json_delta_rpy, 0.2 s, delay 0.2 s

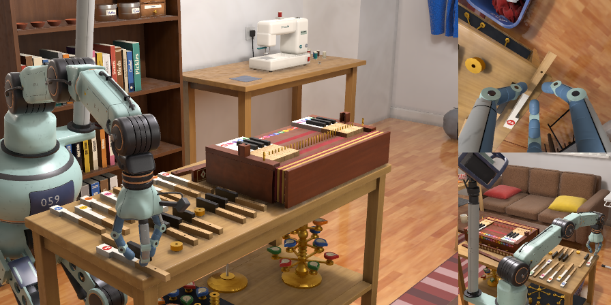R 648 -171 37, -1 0 -100, 3 -100 0, 29, tips 0 -23 147, 19 11 147, -19 11 146. Base. Camera 1543 -866 602, -65 70 -30, 73 68 -1

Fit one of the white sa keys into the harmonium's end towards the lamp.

{"arm": {"position": {"x": -0.5, "y": -0.1, "z": -6.3}}}
